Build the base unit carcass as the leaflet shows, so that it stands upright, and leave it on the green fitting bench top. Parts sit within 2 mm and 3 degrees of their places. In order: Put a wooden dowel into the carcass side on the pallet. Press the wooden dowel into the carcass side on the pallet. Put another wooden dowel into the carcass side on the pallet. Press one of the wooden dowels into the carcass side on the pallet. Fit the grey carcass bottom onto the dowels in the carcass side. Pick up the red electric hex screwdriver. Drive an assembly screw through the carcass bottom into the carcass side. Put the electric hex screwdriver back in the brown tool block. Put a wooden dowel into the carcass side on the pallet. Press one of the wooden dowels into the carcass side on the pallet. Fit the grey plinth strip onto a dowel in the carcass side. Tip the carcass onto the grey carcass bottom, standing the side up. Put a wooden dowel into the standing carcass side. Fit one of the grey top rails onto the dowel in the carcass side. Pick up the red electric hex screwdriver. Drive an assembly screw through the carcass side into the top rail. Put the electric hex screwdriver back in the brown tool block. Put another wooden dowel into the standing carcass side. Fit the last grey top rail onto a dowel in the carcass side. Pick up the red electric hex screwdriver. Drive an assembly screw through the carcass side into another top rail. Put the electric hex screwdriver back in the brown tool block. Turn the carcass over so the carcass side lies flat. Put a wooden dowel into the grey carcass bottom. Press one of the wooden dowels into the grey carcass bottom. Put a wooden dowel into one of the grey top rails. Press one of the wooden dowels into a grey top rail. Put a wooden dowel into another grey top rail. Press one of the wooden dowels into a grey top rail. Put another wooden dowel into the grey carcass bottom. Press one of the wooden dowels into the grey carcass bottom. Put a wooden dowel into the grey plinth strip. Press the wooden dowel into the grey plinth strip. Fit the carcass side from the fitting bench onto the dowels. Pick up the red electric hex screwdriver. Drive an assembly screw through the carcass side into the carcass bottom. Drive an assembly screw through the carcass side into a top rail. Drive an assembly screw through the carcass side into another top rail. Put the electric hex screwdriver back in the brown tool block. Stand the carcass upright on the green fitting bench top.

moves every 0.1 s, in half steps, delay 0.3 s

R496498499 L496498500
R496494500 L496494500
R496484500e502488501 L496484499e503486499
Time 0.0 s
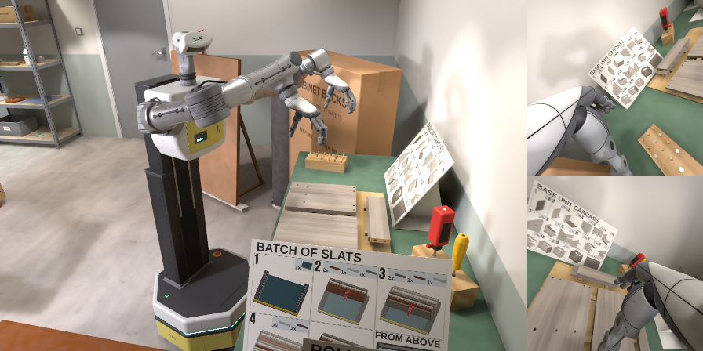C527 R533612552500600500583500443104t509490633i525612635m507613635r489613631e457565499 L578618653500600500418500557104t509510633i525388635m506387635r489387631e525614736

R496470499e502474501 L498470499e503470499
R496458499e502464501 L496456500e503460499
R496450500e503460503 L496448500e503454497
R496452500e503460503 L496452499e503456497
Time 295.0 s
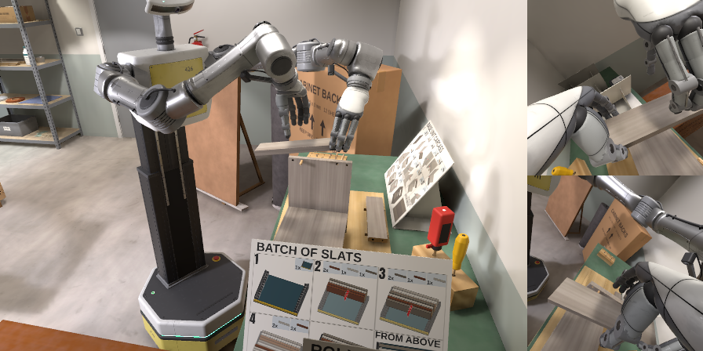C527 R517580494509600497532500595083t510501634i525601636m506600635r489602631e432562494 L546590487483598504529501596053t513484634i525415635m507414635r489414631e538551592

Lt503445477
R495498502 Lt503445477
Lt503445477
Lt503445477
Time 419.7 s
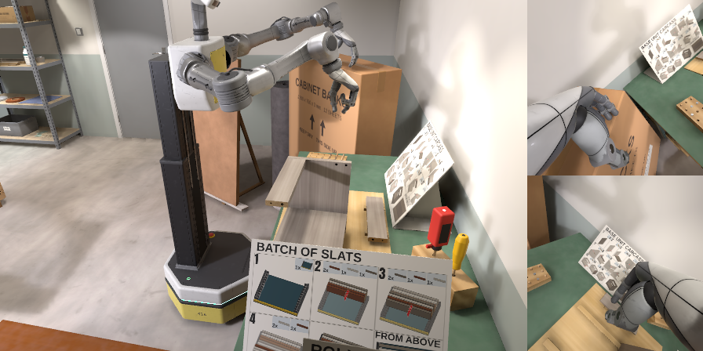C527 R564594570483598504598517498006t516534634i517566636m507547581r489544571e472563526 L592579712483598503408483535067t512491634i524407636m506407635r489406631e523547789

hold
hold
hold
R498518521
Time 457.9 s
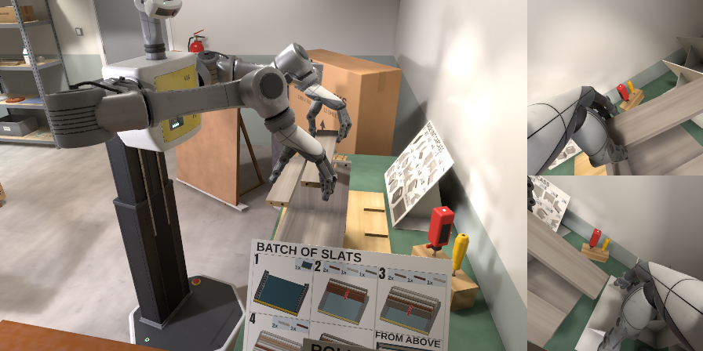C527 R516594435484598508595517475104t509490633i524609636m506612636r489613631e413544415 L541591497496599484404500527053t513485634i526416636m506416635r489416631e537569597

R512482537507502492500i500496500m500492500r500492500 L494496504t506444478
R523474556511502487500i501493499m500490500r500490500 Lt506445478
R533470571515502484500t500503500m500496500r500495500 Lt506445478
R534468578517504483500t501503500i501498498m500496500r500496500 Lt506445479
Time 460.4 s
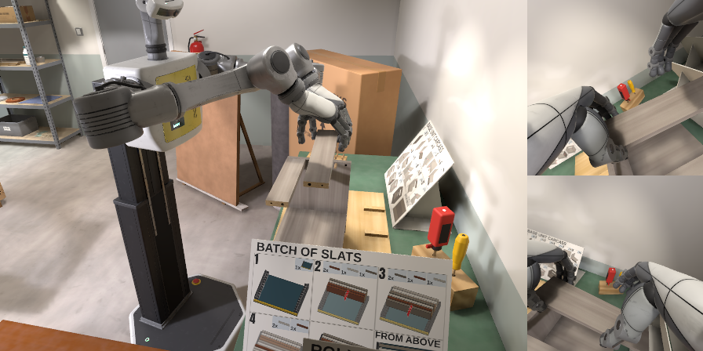C527 R532581468509595531596500473083t511501634i525601635m506601636r489602631e424546418 L541591498495599483404500527053t513485634i524416636m506416635r489416631e538569597

R503536520499500497500 Lt505445479
R502532516 Lt505445479m500520495
R500524511500500500500 Lt505445479
R497510507 Lt505445479
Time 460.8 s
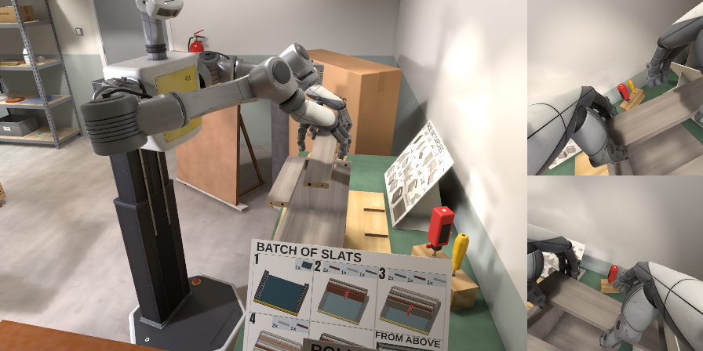C527 R533589471509595530596500473083t511501634i525601635m506601636r489602631e426551418 L541591498495599483404500527053t513485634i524416636m506416635r489416631e538569597

R498502506 Lt505445478
Lt505445478
Lt505445478
Rt500502500i500496500m500498500r500497500 Lt505445478
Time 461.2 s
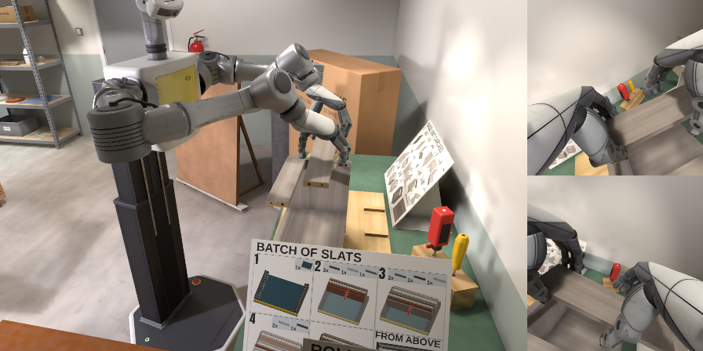C527 R534593473509595530596499473083t511501634i525601635m506601636r489602631e427553418 L541591498495599483404500527053t513485634i524416636m507416636r489416631e538569597

Rt501504500i500494500m500495500r500495500 Lt505445478
Ri500494500r500495500 Lt505445478m499520494
Rt501504500i500494500m500495500r500495500 Lt505445479
Rt501504500i500494500m500495500r500495500 Lt505445479
Rt501504500i500494500m500495500r500495500 Lt505445479
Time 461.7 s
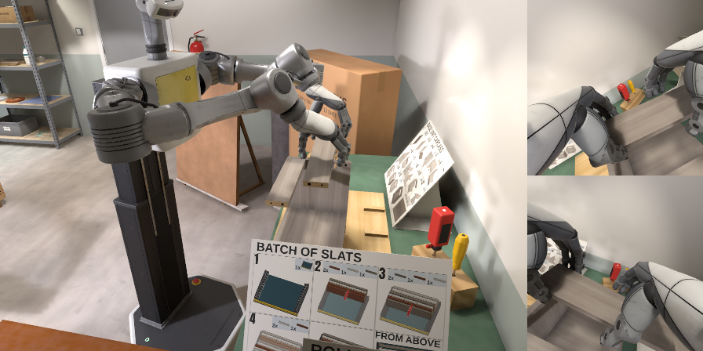C527 R534593473509595530596499473076t511504634i525595635m506597636r489597631e427554418 L541591498495599483404500527053t513485634i524416636m507416636r489416631e538569597

Rt501504500i500494500m500495500r500495500 Lt505445479
Rt501504500i500495500m500495500r500495500 Lt505445479
Rt501505500i500495500m500495500r500495500 Lt505445479
Rt501505500i500501500m500495500r500495500 Lt505445479
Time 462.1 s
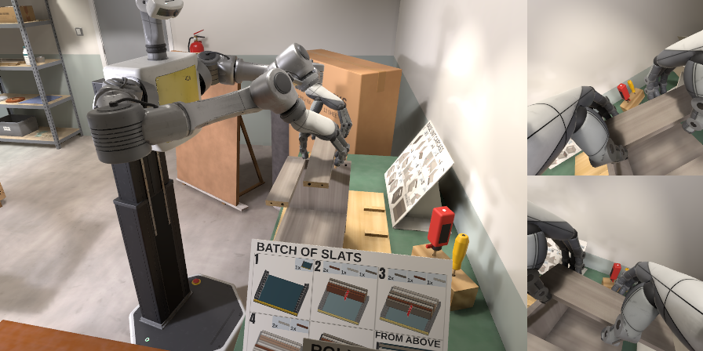C527 R534593473509595530596499473065t512509634i525588635m506591636r489591631e427554418 L541591498495599483404500527053t513486634i524416636m506416635r489416631e538569597

Rt501505500i500501500m500495500r500495500 Lt505445479
Rt500504500i500497500m500498499r500498500 Lt505444479
Rt502526496i499485498m500493498r500497500 Lt505445479
Rt504546487i498474495m500487496r500494499 Lt505445479
Rt506555480i498469492m500483496r500491499 L499496504497498501500t504445479
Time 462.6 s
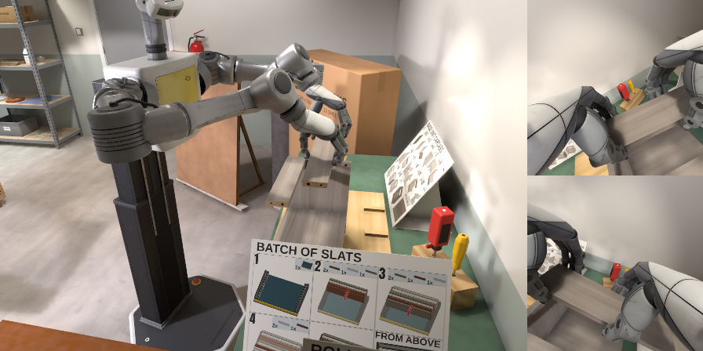C527 R534593473509595530596499473058t512513634i525587635m506586636r489586631e427554418 L541591498495599483404500528053t513486634i524416636m506416635r489416631e538569597

Rt506554480 Lt504445479
Rt506555479i498467491m499480495 Lt504445479
Rt506555479 Lt504445479
Rt506555478 Lt504445479
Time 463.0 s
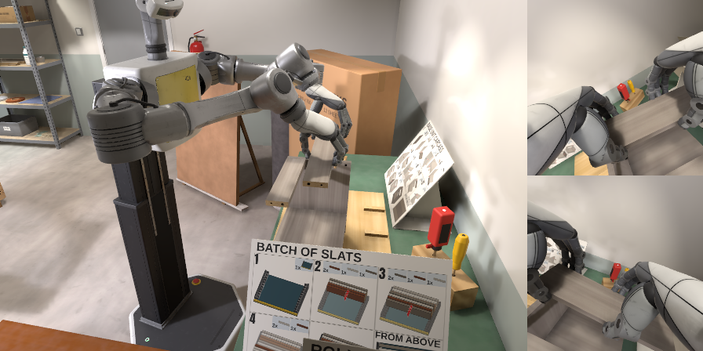C527 R534593473509595530596499473053t513516634i525585635m507586635r489586632e427554418 L541591498495598483404500527053t513486634i524416636m506416635r489416631e538569597

Rt506555478m500481495 L499498502500500500500t501464491i499519496m500512497r500505499
Rt506555478r500491498 Lt500494500i500503500m500502500r500501500
Rt506555478 Lt500501500i500499500m500499500r500499500
Rt506555478
Rt506555478 Lt500499500i500499500m500499500r500498500
Rt506555478 Lt500499500i500499500m500499500
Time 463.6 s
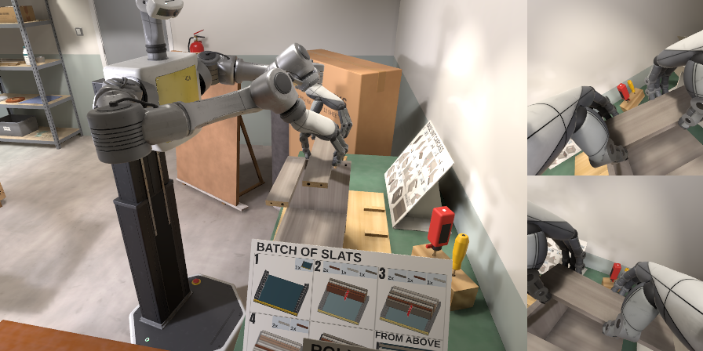C527 R534593473509595530596499473053t513515634i525584635m507585635r489586631e427554418 L541591498495599483404500527056t512488634i525416636m507416636r489416631e538569597

Rt506555478 Lt500502499i500496500m500496500r500496500
Rt506555478 Lt499505499i500492500m500492500r500493500
Rt506555478 Lt499506500i500490500m500490500r500490500
Rt506555478 Lt499506501i500490500m500490500r500489500
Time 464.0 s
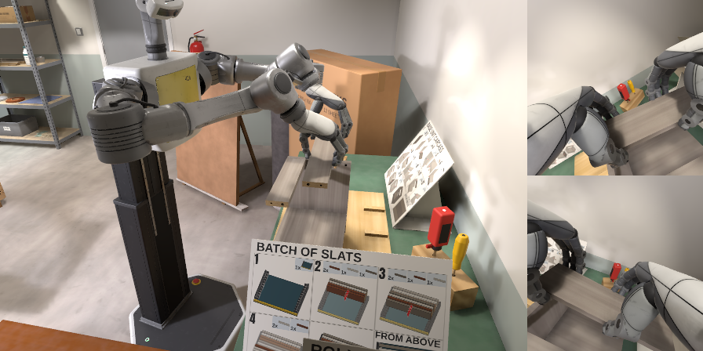C527 R534594473509595530596499473053t513515634i525584635m507585635r489585631e427554418 L541591498495598483404500527060t512489634i525413636m507413636r489413631e538569597

Rt506555478 Lt499505501i500491500m500491500r500490500
Rt506555478 Lt500502500i500495500m500495500r500494500
Rt506555478 Li500499500m500499500r500499500
Rt506555478 Li500502500m500502500
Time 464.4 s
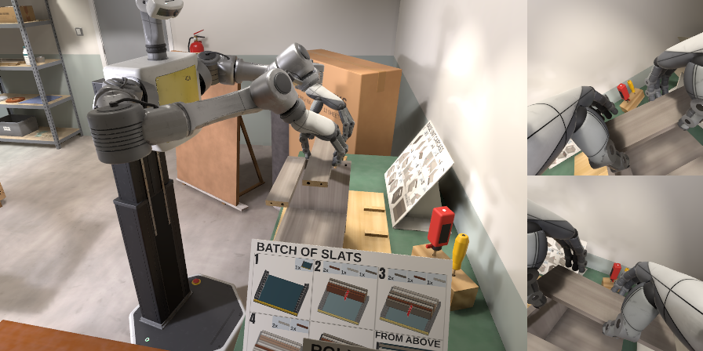C527 R534594473509595530596499473053t513515634i525584635m507585635r489585631e427554418 L541591498495598483404500527080t511497634i525401636m507401636r489400631e538569597

Rt506555478 Lr500503500
Rt506555478
Rt506555478
Rt506555478 L498490506t500497500m500502499r500503500
Rt506555478 L498468510t501493500i500504499m500506499r500506500
Rt506555478 L502454516496500500500t502490501i500508500m500509500r500509500
Rt506555478 L506462524488498504500t502489500i500510499m500510500r500510500
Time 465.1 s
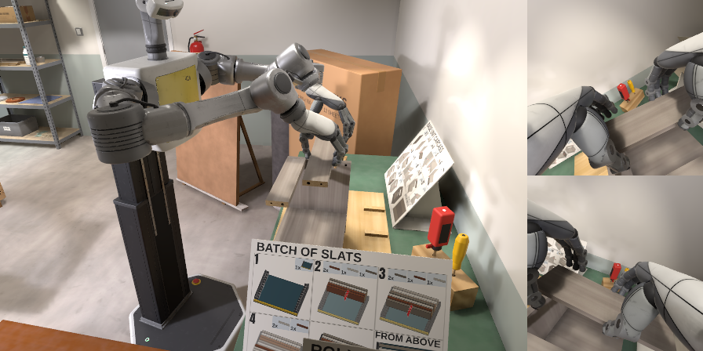C527 R534594473509595530596499473053t513515634i525584635m507585635r489585631e427554418 L541591498495598483404500527080t511497634i525401636m507401636r489401631e538569597

R501506498498500499500t506555478 L511486532477498510500t502489500i500510500m500511500r500511500
R511530487496500500500t506555478 L516518541466496515500t501491500i500511500m500511500r500511500
R522556476491500501500t506555478 L518542543459496516500t500497500i500506500m500505500r500505500
R530574467489500502500t506555478 L518550541457496518500t500498500i500505500m500504500r500504500
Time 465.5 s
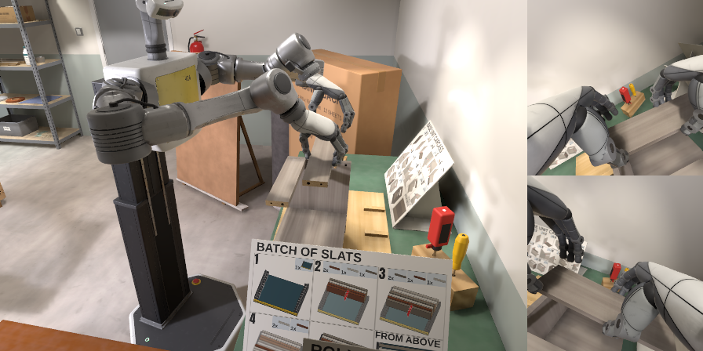C527 R534594472510595530596499473053t513515634i525584635m507585635r489585631e427554418 L542583501493597476404500526059t513486634i525410635m507411635r489411631e539569604

R528576466489500500500t506555478e523538507 L518550541457496518500t500497500i500504500m500502500e471598596
R522562481492502499500t506555478 L516552541457496518500t500493499i500504500e461600596
R515544499494502500500t506555478 L514552542455496517500t500501500i501500500
R508526518t506555478 L512552541455496517500t500499500i500501500
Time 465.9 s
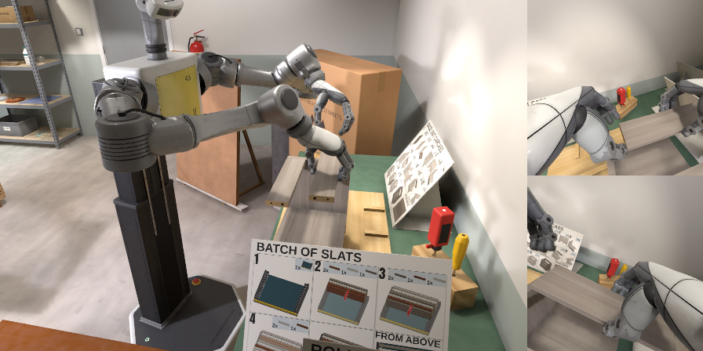C527 R539607466508597524596499473053t513515634i525584635m507585635r489585631e430561419 L546591509483584449403495524045t514480634i525419635m507419635r489420631e535590624

R506512524t506555478 L514552542457496518500t500501500
R502504516t506555478 L515554540457496518500i500501500
Rt506555478 L516554536457494518500
Rt506555478 L515554534457494518500
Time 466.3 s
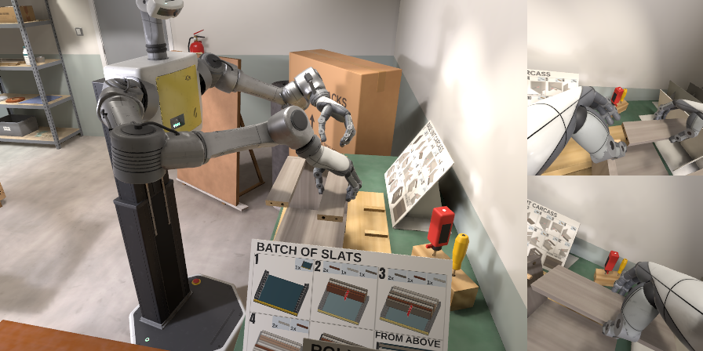C527 R542617466508598521596498472053t513515634i525584635m507585635r489585631e434566421 L549602516475560424403491524041t514478634i525421635m507421635r489421631e522612642

Rt506555478 L512556535457496518500
Rt506555478 L513554533457496516500
Rt506555478 L510548523460494515500
Rt506555478 L502538501470496512500
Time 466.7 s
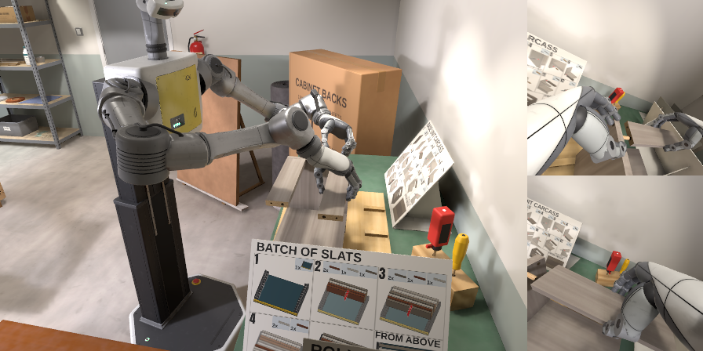C527 R543617467508598520596498472053t513515634i525584635m507585635r489585631e435567421 L553612524472530409404486525040t514477634i525422635m507421635r489421631e504629652

Rt506555478 L495526479480496507500
Rt505555478 L489512468490498505500
Rt505555478 L490502470
Rt505555478 L493498484
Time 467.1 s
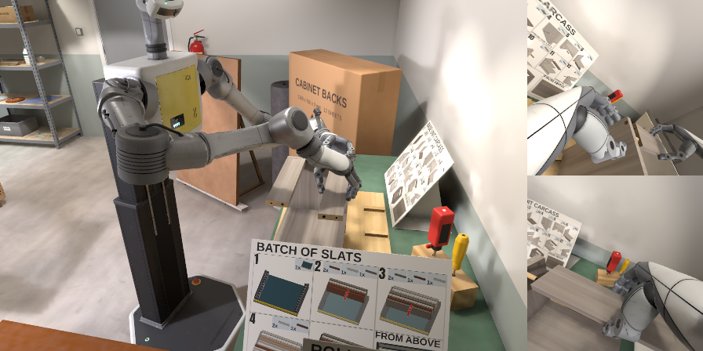C527 R543617468508598520596498472053t513515634i525584635m507585635r489585631e435567421 L555620526473503404405484526040t514477634i525422635m507421635r489421631e493639650

Rt505555478
Rt505555478
Rt505555478
Rt505555478
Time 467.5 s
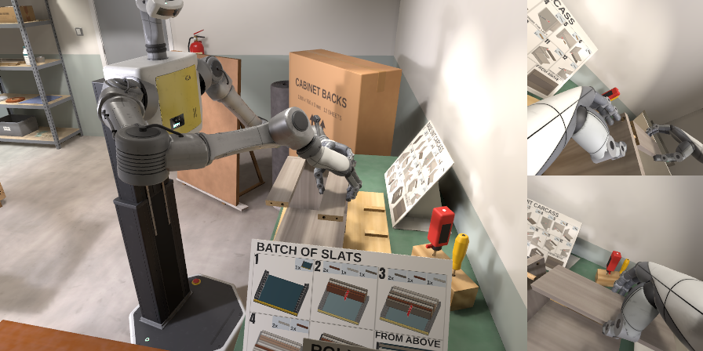C527 R543617467508598520596498472053t513515634i525584635m507585635r489585631e435567421 L553622521473500404405483526040t514477634i525422635m507421635r489421631e492642646

Rt505555478
R496496499t505555478 L498498499
Rt505555478 L498498499
Rt505555478
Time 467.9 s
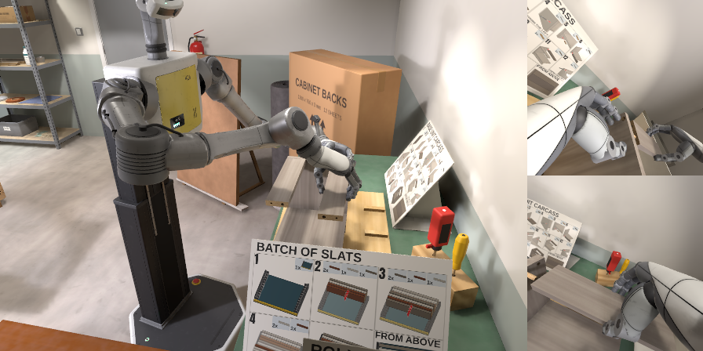C527 R543617467508598520596498472053t513515634i525584635m507585635r489585631e435567421 L553622521473500404405483526040t514477634i525422635m507421635r489421631e492642646

Rt505555478
Rt505555478 L497498501
Rt505555478
R499496504501498503500t505555478
R502496507502498505500t505555478
R502496507t505555478 L497498501
Rt505555478
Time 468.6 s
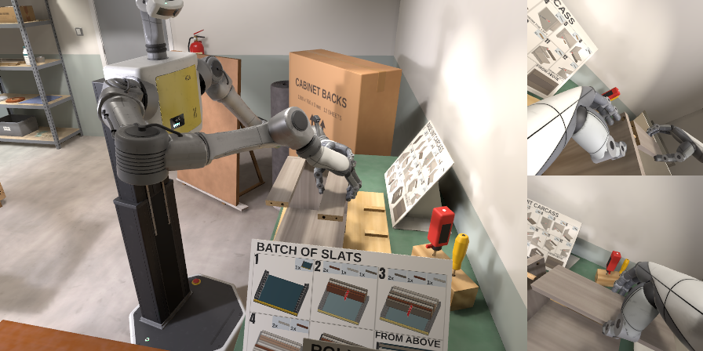C527 R543617467508598521596498473053t513515634i525584635m507585635r489585631e435566421 L553622521473500404405483526040t514477634i525422635m507421635r489421631e492642645

Rt505555478
R496496500t505555478
R496496500502500501500t505555478
Rt505555478 L496498499
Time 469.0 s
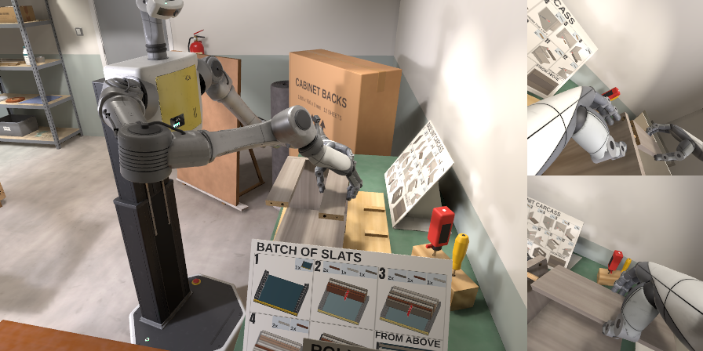C527 R543617468506598521596500473053t513515634i525584635m507585635r489585631e436566421 L553622521473500404405483526040t514477634i525422635m507421635r489421631e492642645

R497496501500502500500t505555478 L496498494
Rt505555478 L497498492
R499498504t505555478 L496498494
R498498506t505555478 L495498496
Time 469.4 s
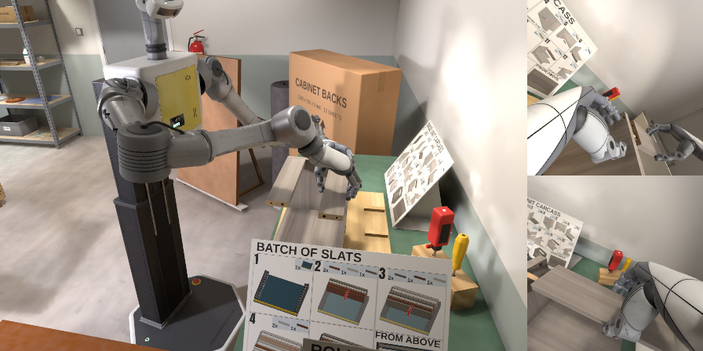C527 R543617468505597522596501473053t513515634i525584635m507585635r489585631e436566421 L553622520473500404405483526040t514477634i525422635m507421635r489421631e492643645

R498496506t505555478 L497498497
R500496506t505555478 L496498499
R499496508t505555478 L496498499e507496498
R499498508t505555478 L496498499e508496497
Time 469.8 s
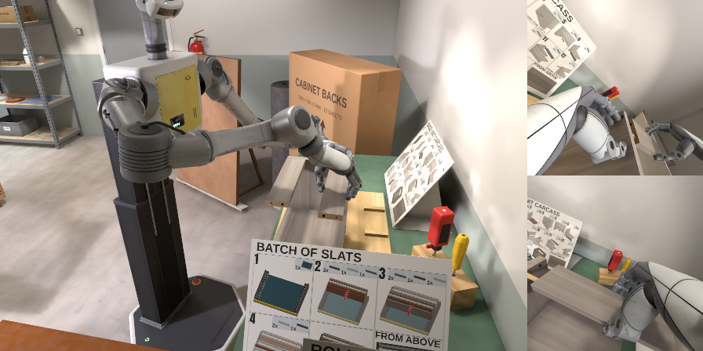C527 R543617468505597522596501472053t513515634i525584635m507585635r489585631e436566421 L553622519473500404405483526040t514477634i525422635m507421635r489421631e492643643

R501498509t505555478 L497498497e504498495
R502496511t505555478 L495498496e503500493
R501496515t505555478 L494498493e504500491
R502496522t505555478m500482496 L495498492t500500501
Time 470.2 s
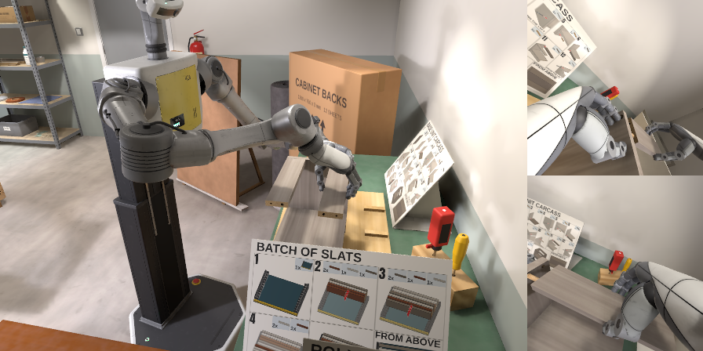C527 R544617470505597522596501472053t513515634i525584635m507585635r489585631e437566422 L553622518473500404405483526040t514477634i525422635m507421635r489421631e492643643

R503496527t505555478 L494498489
R504496527t505555478 L492498486m500500501
R503496525t505555478 L491498484
R503496525t507556478m499481495r500492499 L490498481i500498501
